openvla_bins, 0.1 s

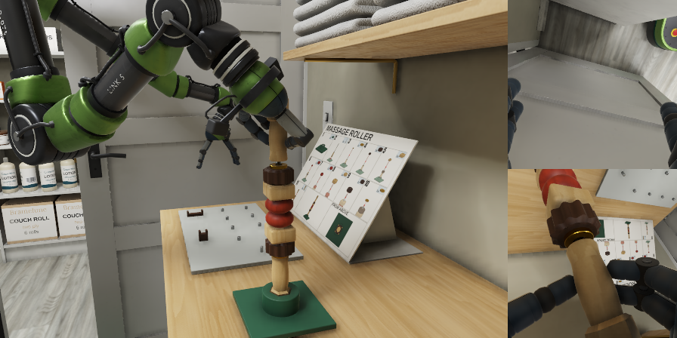R 46 -41 570, 38 56 74, -66 -40 64, 22, tips 0 -20 129, 12 20 130, -12 19 129. L -132 -23 1352, 1 98 22, -89 11 -45, 126, tips 0 75 145, 12 -74 147, -12 -74 147. Base. Camera 378, -1 -98 -22

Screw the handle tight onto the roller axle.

128 128 127 129 169 138 12 128 128 128 128 127 128 128 128 128 128 128 128 128 128 128 255 128 128 128 128 128 128 128 128 128 128 128 128
